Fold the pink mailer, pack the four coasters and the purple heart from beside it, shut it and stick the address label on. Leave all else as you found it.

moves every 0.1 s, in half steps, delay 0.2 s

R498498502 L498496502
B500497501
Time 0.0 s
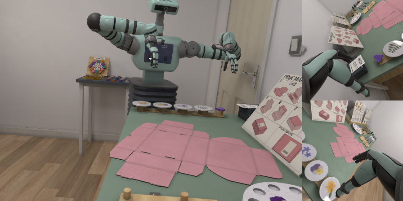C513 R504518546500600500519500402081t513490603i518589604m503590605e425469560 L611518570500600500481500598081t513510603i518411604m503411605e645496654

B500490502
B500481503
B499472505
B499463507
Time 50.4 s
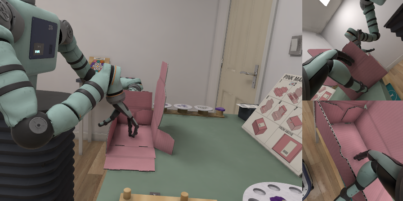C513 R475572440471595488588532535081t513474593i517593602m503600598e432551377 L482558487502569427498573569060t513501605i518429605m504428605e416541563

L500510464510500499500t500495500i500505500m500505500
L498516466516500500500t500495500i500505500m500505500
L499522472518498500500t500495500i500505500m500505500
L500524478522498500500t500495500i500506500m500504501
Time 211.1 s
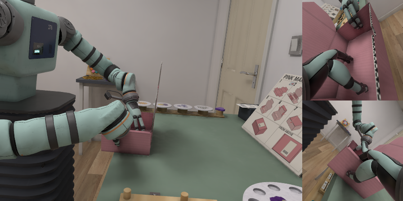C513 R479570412502592540505460592007t513534602i517554604m504554603e413544348 L488575451502600499445502584077t514504603i518414605m503413605e452531540

Rm500490495
hold
hold
hold
Lm502507502
Lm502508502
Lt497499500
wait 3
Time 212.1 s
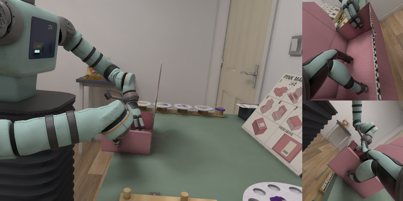C513 R479570412502592540505460592006t513534602i517553604m505554603e413544348 L488575450502600499445502583078t514504603i518414605m503413605e451531540

hold
R500496504 Lm501509501
R501496506
R501496508
Ri500487495m499492495 Lt497498500
hold
R501496508 Lm502508502
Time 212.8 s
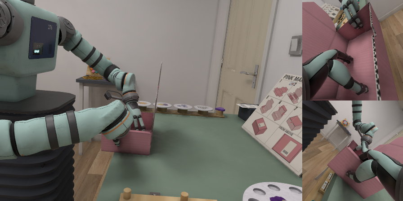C513 R479570412502592540505460592005t513534602i518551604m504552602e413544348 L488575450502600499445502584078t514505603i518414605m503414605e451532540

hold
Lm503508502
hold
hold
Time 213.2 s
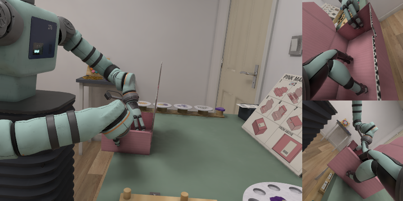C513 R479570412502592539505460592005t513534602i518551604m503552602e413544348 L488575450502600499445502583077t513504603i518414605m503415605e451532541

hold
Lm503507501
hold
hold
hold
hold
Lt499498500
hold
hold
Lm503506502
Rt501524487i499489496m501492495
hold
hold
hold
hold
hold
Lm503506501
hold
hold
hold
hold
hold
Lt499498500m503505502
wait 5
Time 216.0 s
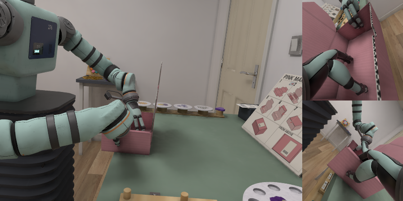C513 R479570412502592539505460592005t513534602i518551604m504552601e413544348 L488575451502600499445502583077t514504603i518414605m504414605e451532541

Lm503505501
hold
hold
hold
hold
hold
Lt500498500
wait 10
R499496506502500502500t500518491i499493498m500494496
R499498506495498513500t499512496i499498500m500498499
R499498508489496525500t499508497i499500500m500499500
R499500508483498532500t499505499i500501500m500501501
R497502508479498534500t500503499i500502500m500502501
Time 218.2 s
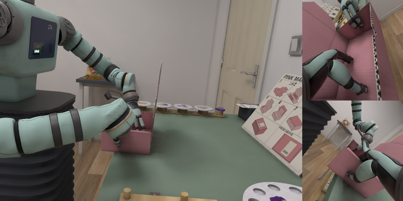C513 R479570413493593535508466594007t512533603i518552604m504552602e417542347 L488575451502600499445502583077t514504603i518414605m504415605e451531541

R497504508480496536500t501502499m500503501 Lt500498500
R497506506481496534500t503503499m500505502
R496510504488498521500t503503499 Lm502504502
R498514504i500499500m500502502
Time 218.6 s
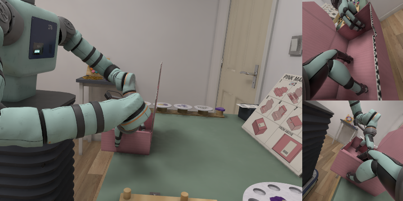C513 R478571413468592520512483598010t511532603i518554604m504556603e429535346 L488575451502600499445502583077t514504603i518414605m504414605e451531541

R498516502498500502500 Lt499497502i499506501m500506501
R498516502i500500501 Lt499483503i499515503m500510501
R498516502t501503500i500501500 Lt501469501i499524502m500515500
R498518502t500503500 Lt501468500i500521501
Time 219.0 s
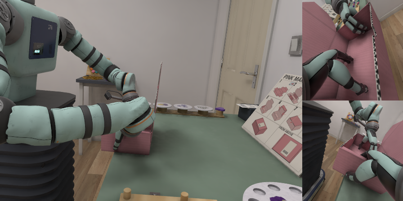C513 R478574413464592519513485598012t513531603i518553604m504558605e430536347 L488575451502600499445502584074t513504604i517420607m503415605e452531540

R498520502 Lt501473501i500513500m500508500
R498522500m500501500 Lt501489501i500503500m500497500
R498522500 Lt501502501i500496499m500492500
Lt501507500i500492499m500492500
